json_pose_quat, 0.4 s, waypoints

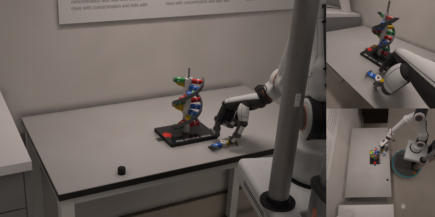R 485 133 45, -21 36 -91, 84 54 2, 28, tips 21 32 177, 21 100 179, 9 62 105, -14 57 93, -30 55 84. Camera -1015 623 794, 91 -16 -38, -16 -99 3
{"arm": {"position": [0.485, 0.133, 0.045], "rotation": [0.184, -0.467, -0.858, -0.112], "gripper": 0.028, "thumb": [0.021, 0.032, 0.177], "index": [0.021, 0.100, 0.179], "middle": [0.009, 0.062, 0.105], "ring": [-0.014, 0.057, 0.093], "little": [-0.030, 0.055, 0.084]}}

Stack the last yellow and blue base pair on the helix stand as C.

{"arm": {"position": [0.485, 0.132, 0.022], "rotation": [0.183, -0.471, -0.856, -0.108], "gripper": 0.000, "thumb": [0.021, 0.047, 0.177], "index": [0.022, 0.086, 0.178]}}
